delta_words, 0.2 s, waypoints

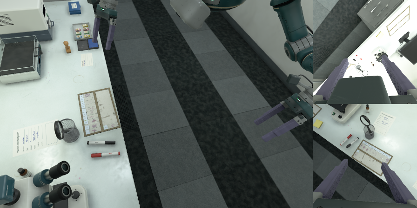R -188 516 674, -23 86 -45, -73 15 66, 80. L 375 512 294, -60 77 -22, -23 -43 -88, 80. Camera 918, 6 81 59, 100 -8 0

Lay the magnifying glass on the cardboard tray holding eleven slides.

R close 40
